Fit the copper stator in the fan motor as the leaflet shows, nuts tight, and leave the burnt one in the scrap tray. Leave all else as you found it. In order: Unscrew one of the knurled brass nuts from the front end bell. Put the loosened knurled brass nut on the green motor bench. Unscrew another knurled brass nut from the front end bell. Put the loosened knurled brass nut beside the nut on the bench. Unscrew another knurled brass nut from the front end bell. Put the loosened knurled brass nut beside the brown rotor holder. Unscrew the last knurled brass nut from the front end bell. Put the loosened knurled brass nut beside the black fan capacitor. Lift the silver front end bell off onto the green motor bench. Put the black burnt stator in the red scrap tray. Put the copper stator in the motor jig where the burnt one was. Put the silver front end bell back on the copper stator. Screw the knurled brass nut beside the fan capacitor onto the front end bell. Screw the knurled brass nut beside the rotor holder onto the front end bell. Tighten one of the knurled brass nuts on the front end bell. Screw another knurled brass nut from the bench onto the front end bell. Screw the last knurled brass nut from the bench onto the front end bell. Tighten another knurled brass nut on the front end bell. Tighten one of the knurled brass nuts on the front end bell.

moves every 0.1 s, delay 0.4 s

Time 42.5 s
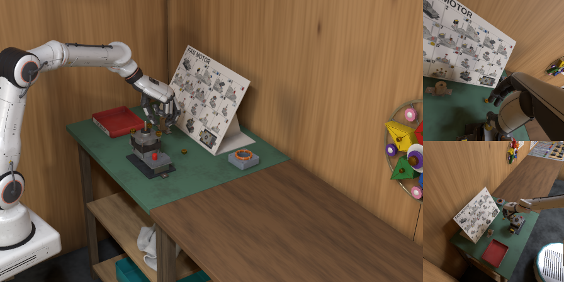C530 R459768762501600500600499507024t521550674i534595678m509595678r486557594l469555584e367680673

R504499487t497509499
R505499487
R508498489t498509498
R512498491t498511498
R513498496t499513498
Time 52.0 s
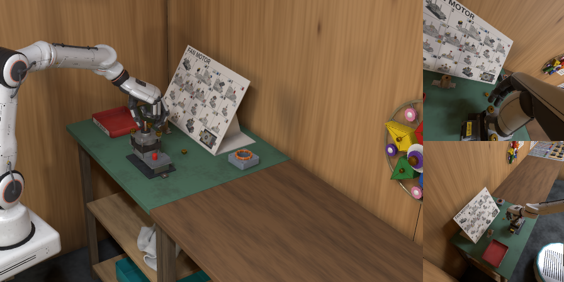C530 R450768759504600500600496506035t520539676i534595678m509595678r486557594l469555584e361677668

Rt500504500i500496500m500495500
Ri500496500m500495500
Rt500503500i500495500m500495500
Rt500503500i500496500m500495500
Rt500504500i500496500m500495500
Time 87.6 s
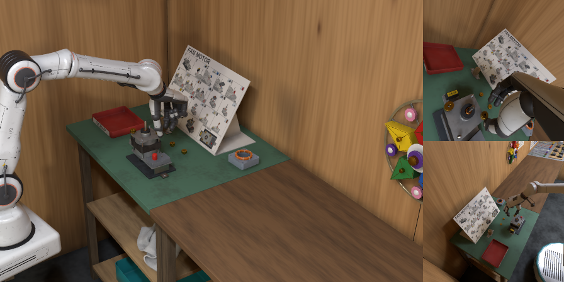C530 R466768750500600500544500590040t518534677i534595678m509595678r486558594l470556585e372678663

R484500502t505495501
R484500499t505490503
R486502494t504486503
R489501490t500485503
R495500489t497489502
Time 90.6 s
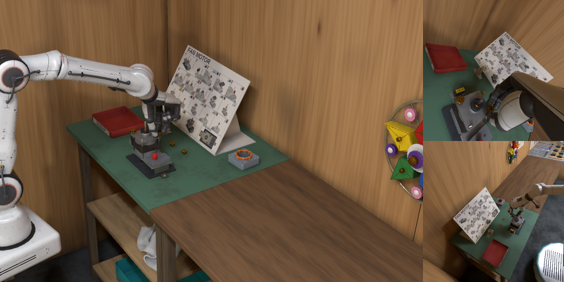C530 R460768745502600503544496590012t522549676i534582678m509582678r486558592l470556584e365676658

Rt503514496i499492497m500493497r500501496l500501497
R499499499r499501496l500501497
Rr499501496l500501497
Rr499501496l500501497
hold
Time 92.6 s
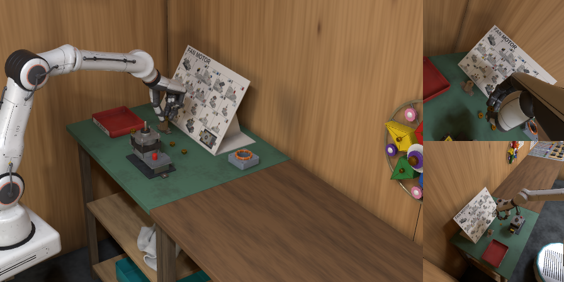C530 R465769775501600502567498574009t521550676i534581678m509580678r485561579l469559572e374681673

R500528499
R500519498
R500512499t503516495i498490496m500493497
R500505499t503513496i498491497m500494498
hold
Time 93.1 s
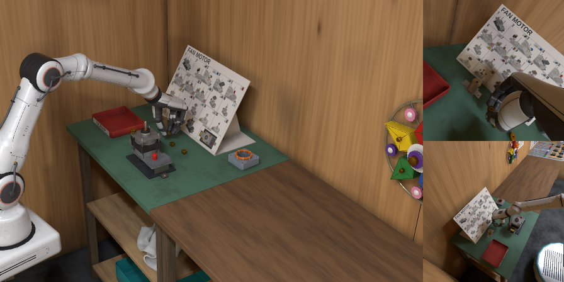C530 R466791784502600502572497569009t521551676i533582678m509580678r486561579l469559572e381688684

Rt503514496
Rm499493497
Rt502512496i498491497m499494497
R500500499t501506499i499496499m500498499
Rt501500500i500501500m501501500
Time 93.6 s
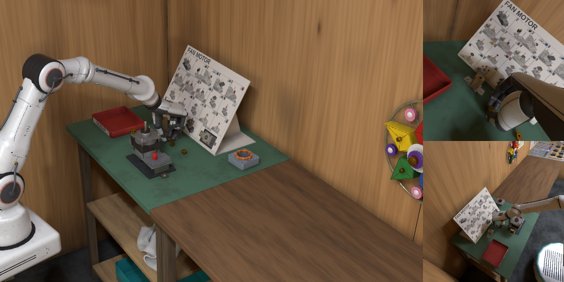C530 R466796784502600502572497569010t522550676i534582678m509580678r486561579l469559572e382689685

Rt500499500i500501500m501502500
Rt500498500i500502500m500502500
R499498499t500498500i500502500m500502500
R499495499t500496500i500503500m500504500
R499488499t500490500i500509499m500512500r500498506l501498505
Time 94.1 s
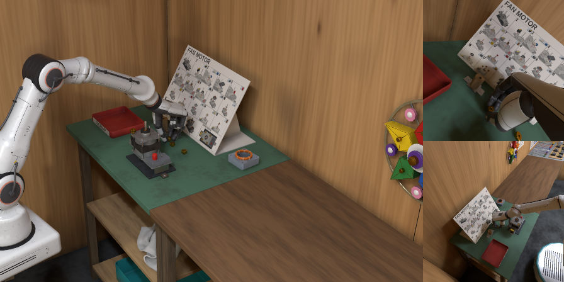C530 R466796784502600502572497569012t522549676i534584679m509581678r486561579l469559572e382689685

R500479499t500490500i500510499m500512499r500498505
R500468499t500494501i500507500m500508500r500497509l501497508
R500458499t500498500r500500505l500499505
R497452495r500501505l500500504
R492450490500498500500r500500503l501500502
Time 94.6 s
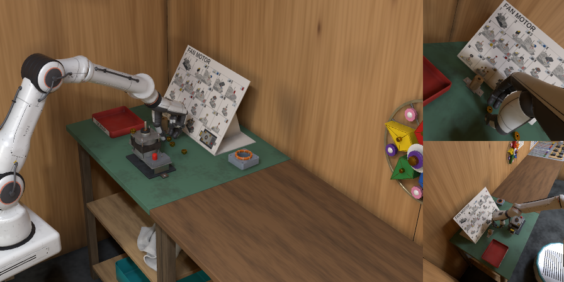C530 R466793783502600502572497569028t522542676i534591678m509591678r486560583l469558575e382689685

R484455481500496500500l501500502
R477465472500495500500r500499502l501500502
R471477464499494500500r500499502l500500502
R468485460499493501500r500499502
R466491459499492501500
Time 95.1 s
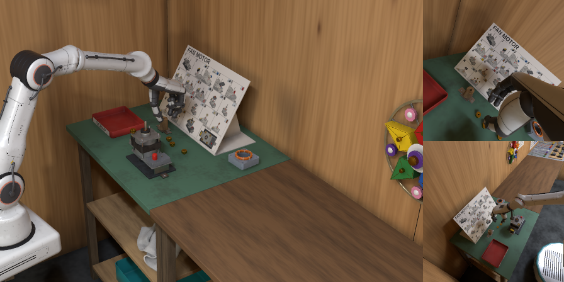C530 R464769781503600503571496570036t522538676i534596678m509596678r486559591l469556582e376684678

R465493459499492501500
R467497461499493501500
R471503465499493501500
R481512476
R492520489499498502500
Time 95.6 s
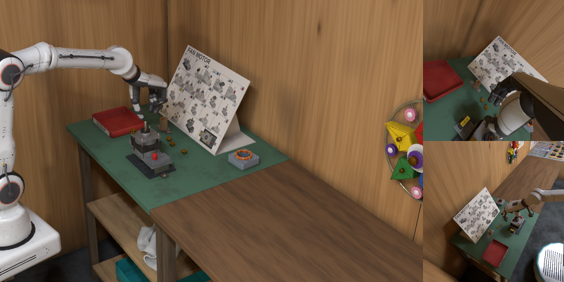C530 R447759762504600503562495579036t522538676i534595678m509596678r486557594l469556584e360676660

R499522498
R501518500
R500510499
hold
R499500499
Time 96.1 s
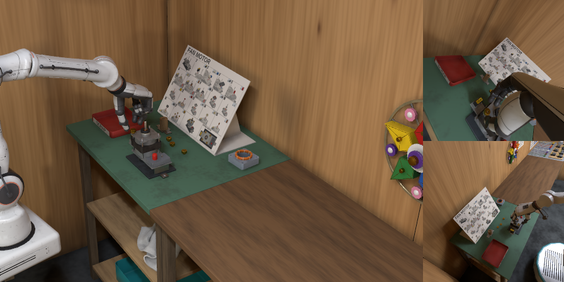C530 R436765750503600504555496583036t522538676i534595678m509596678r486557594l469556584e349674648

hold
Ri500497500m500498500
Rt500504501i500493500m500494500
hold
Rt500504500i500493499m500494499
Rt500506500i500493500m500494500
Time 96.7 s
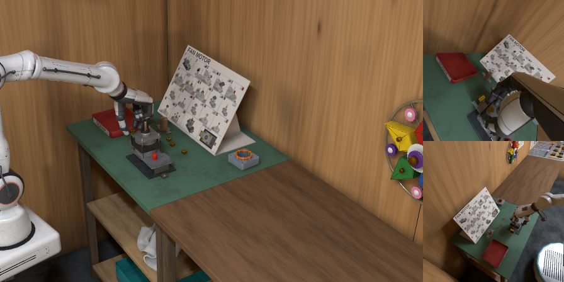C530 R436769750502600503555496583036t522538676i534595678m509596678r486557594l469556584e350674649

Ri500494500m500495500
Rt500505500i500495500m500495500
Rt500506500i500494500m500494500
Rt500506500i500499500m500498500
Rt499502499m500500499
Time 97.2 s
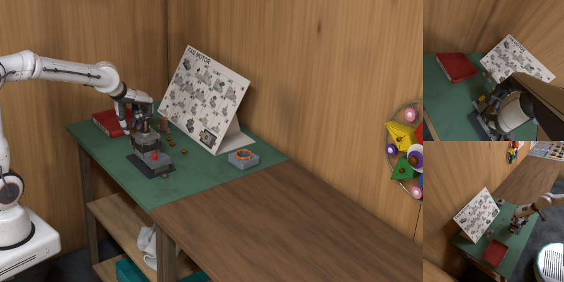C530 R436769750502600503555496583020t522544677i534584678m509586678r486557594l469556584e350674649

Rt500510496i498493497m499494497r500500499l501500499
Rt502522492i497486495m499488494r500500496l501500497
Rt504533487i496481493m499482492l501501496
Rt504533487r500500496l501501496
Rr500500496l501501497
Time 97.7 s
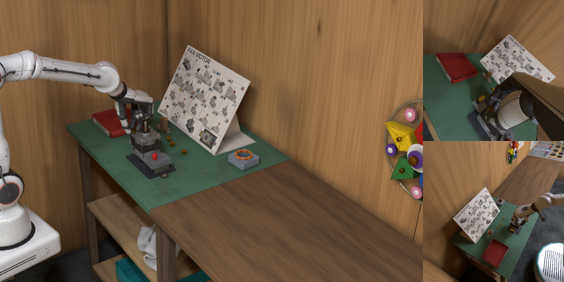C530 R436768750502600503555496583012t521549677i534582679m509584678r486557594l469556584e350674649

R500500499500494500500r500501496l501501497
R500500499500486500500r500501496l500501497
R500500499500482500500i496482493r500501496l500501497
R499501499500481500500
R499501499500481500500t500532486m499486493r499501496l500501497
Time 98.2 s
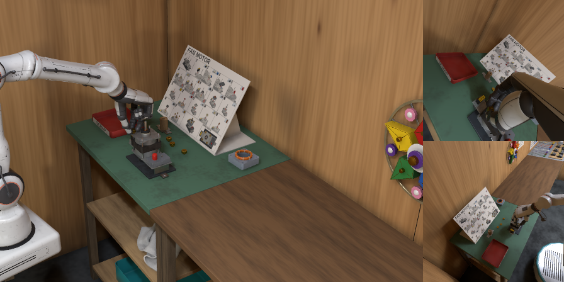C530 R436769750502600503554496584007t522551676i534579678m509581678r486557587l470557579e350674649

R498501499500480501500
R498501499500480501500
R498501499500480501500t497531487i495480492m500488494r500502498l500500499
R498501499499480501500
R498501499499480501500
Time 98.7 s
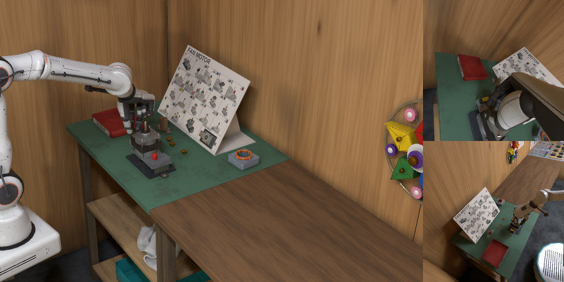C530 R437769750502600504523496597007t526552676i534581679m508579677r486559582l469559574e355674653

R498501499499480501500
R499501499500480501500
R499501499500481500500
R499502499499481500500
R499502499499486501500
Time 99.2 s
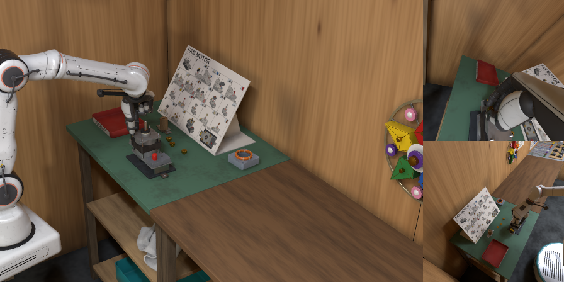C530 R437768750500600504486496599007t522552676i534580678m509581678r486560579l469559573e364676659

Ri497484493m499485493r500501500
hold
hold
R499501499499500500500t502521493i497490496m500490496
R499500499t501505499i499498499m500497499
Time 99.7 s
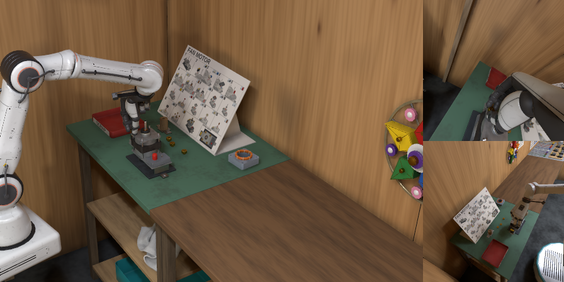C530 R437768750499600504457496590007t520551676i533578678m509581678r486560579l469559573e373679664

Rt500499500i500501500m500501500
R499499499t500499500i500501500m500501500
R500498500t500499500i500502500m500502500
R501497501500501500500t500498500i500502500m500502500
R501498500500507500500t501494500i500510500m500507500r500499502l500499502
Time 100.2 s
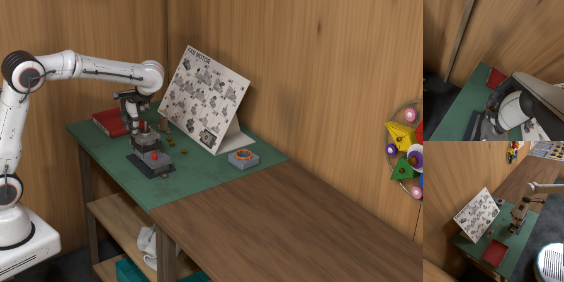C530 R437768750499600504457496590009t520550676i534579678m509582678r486561580l469559573e374679665

R500498499500514500500t501491500i500513500m500508500r500500505l500500504
R499498498500517500500t501493500r500498505l501498504
R499498499500517499500t501498500i500503500r500495506l501497508
R499499499501517499500r500497506l501498506
R499499499501517499500r500498505l500501504
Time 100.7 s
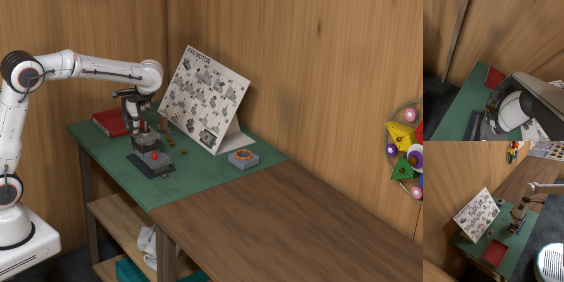C530 R437768750498600503463497593021t520544676i534586678m509588678r486560581l468559574e373679664

R499499499500517499500l501500503
R499499499500517499500r500500503
R499498499501517499500
R498498499501517499500r500501502
R498499499500516500500
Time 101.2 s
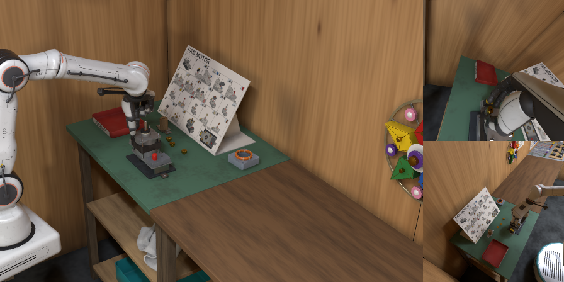C530 R437768750499600503495497600030t521540676i534592678m509592678r486556590l469557582e364676659

R499499499500516500500
R500500499500517499500
R499500499500517499500
R499500499500516499500
R499501499500515499500
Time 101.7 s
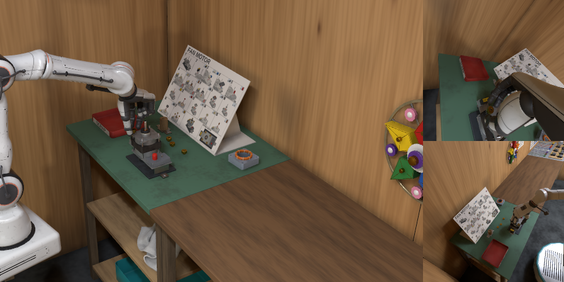C530 R437768750500600503527497596030t521540676i534592678m509592678r486557593l470556584e356675654

R499500500500509499500
hold
hold
R500500499500500500500
hold
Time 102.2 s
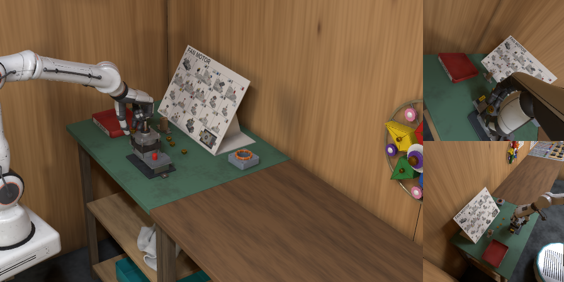C530 R436769749502600503554497584030t521540676i534592678m509592678r486557593l470556584e351674650

Rt500502500i500498500m500497500
Rt500505500i500495500m500495500
Rm500495500
Rt500504500i499495500m500495500
Rt500504500i499495500m500495500
Rt500504500i500495500m500495500
Rt500504500i500495500m500495500
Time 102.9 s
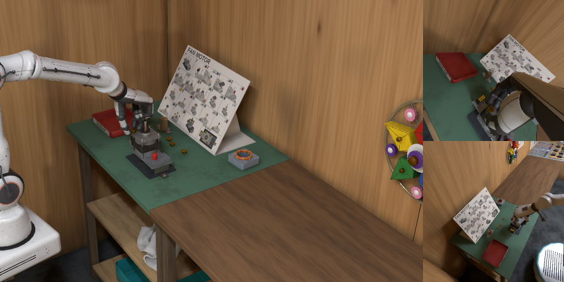C530 R437769750502600503555496583023t521544676i534589678m509588678r486557593l470556584e350674649

Rt500501500i500500499m500500499
Rt501511497i499495498m500494497r500500499l500500499
Rt502524492i498489496m499488494r500500496l500500496
Rt504533487i497483494m499483492l501501496
Rt503531487r500500496l501501496
R500499499500499500500t503531487i497484494m499484492r500500496l501501497
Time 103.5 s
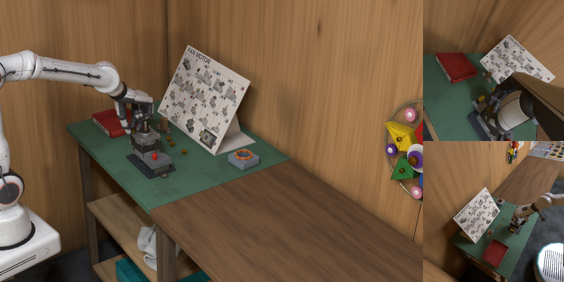C530 R437768750502600503555496583014t521548677i534583678m509583679r486557593l470556584e350674649

R500499499500492500500t502531487m499485493r500500496l501501497
R500500500500485500500t501530488r499501496l500501497
R500500500500481500500r499501496l500501497
R500500500500480500500
R500500500500481501500r500501497l500501497
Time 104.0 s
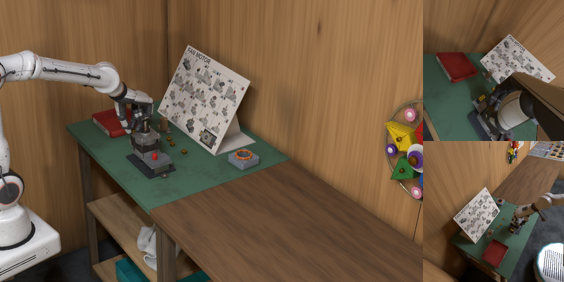C530 R437769749502600503554497584007t523552676i534581677m508580677r486557588l470557579e350674649

R499500499500481501500
R499501499500481501500
R499501500500481501500t499530487r500502499l500500499
R499501499500480501500
R499501499500480501500
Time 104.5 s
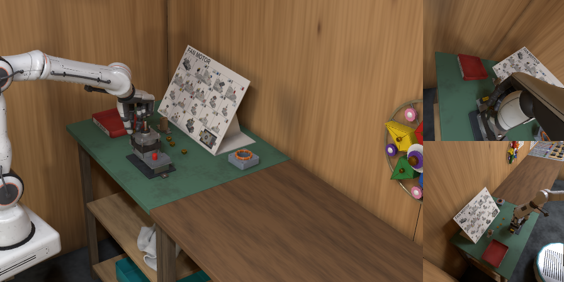C530 R437769749502600503524497597006t524552676i534580677m507579677r486558582l469559575e356674653

R499501499499481501500r499502499
R498501499499481501500
R498501499499481501500
R498501499500482501500
R498501499500489501500
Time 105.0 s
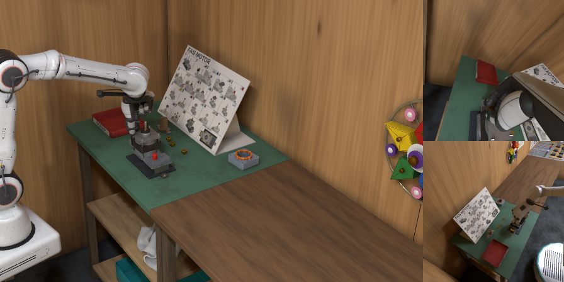C530 R437769749500600504487496599006t523552675i534580677m507580677r486560580l469559573e365676659

hold
hold
R498500501498500500500t499523491i497489496m500489495
R498499503497500499500t499508498i499496499m500496499
R497499506497500499500t500499500i500501500m500501500
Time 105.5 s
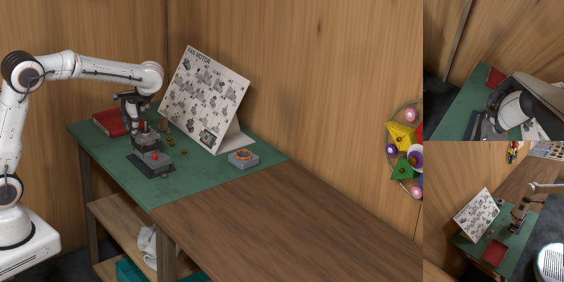C530 R437769749499600504457496590006t523552675i534580677m507580677r485561580l469559573e373679664

R496499508498502499500i500502500m500502500
R495499512499508499500t500501499i500503500m500504500
R496500513500514500500t499504498i500503500m500504500
R501500512500517500500t499505497i500506500m500507500r500499502l500499502
R507500511501517500500t498504498i500512501m501512501r500500505l500500504
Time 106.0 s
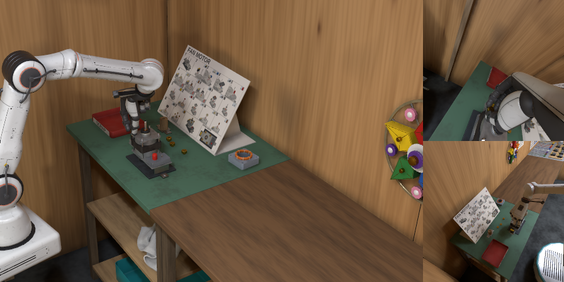C530 R437768750500600501456499590010t523548677i534579677m507578677r485561580l469559573e374679665

R509500513501517499500t497507497r500499506l501498504
R508500514501516499500t497511498m501506501r501495506l502496505
R501499512501510499500t500513497i500502500m501502500r500496506l501497505
R494499508501504499500t503512498m501501500r500499507l501500503
R489499502t505508499l501500502
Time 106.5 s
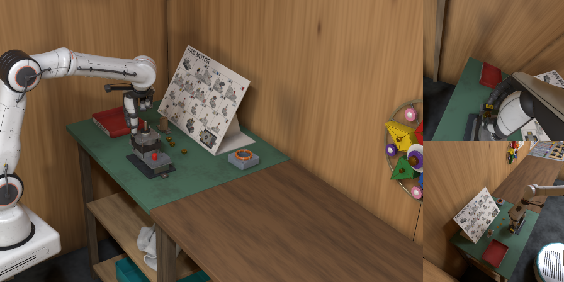C530 R437768755499600499479501598037t524530678i534588677m507588677r486560582l468558575e371678665

R487499496r500500503l501500503
R486499494t506499501r500500501
R487499493t506494502r500500501l500500502
R490500489t505491503l500500502
R494501486t502489503l500500501
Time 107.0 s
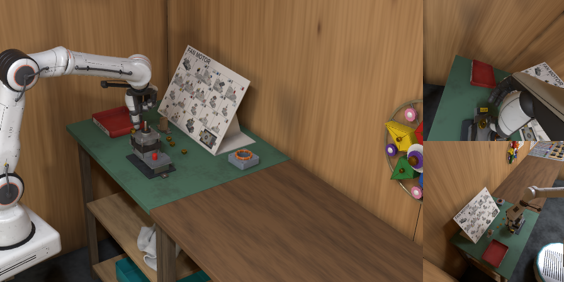C530 R438768761500600500493500600029t517544674i534595678m509595678r486557592l470556581e369678664

R501500486t500487503
R506500491t498492501
R510499497t497497500
R511499501
R508500501t496502500
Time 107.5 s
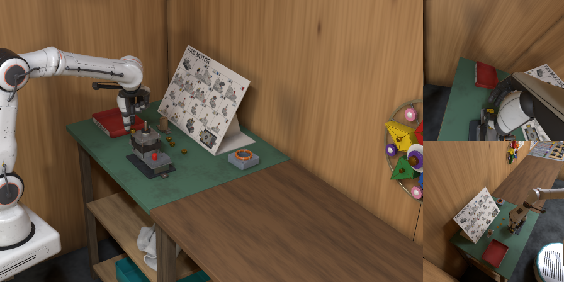C530 R432768757500600500493500600031t525542676i534595678m509595678r486557594l470555585e363676660

Rt494504499
R501499501t493507499
Rt493508498
Rt494510498
R504499502t494511498
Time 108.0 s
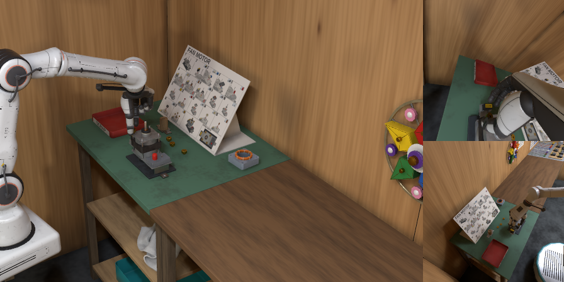C530 R436768755500600500494500600042t526531678i534595678m509595678r486557594l469555585e365677661

R508499505t495512498
R509499509t496514497
R506499513t500514497
R501499513t503511498
R495499509t504507499
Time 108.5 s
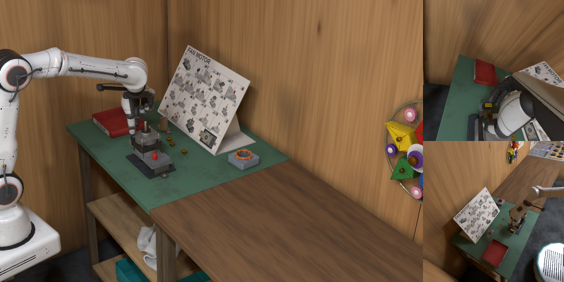C530 R437768755500600500494500600042t521531677i534595678m509595678r486557594l469555585e366677661

R491499503t504497501
R489499498t503493502
R487499495t503492502
R486499493t505489503
R488499490t506486503
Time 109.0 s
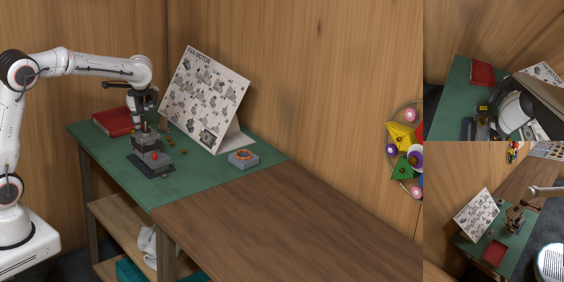C530 R439768760500600500493500600028t518546674i534595678m509595678r486557594l469555585e369678665

R492501486t505484503
R498502485t504482504
R504502487t501483503
R508500494t498495501
R511499500t497505499
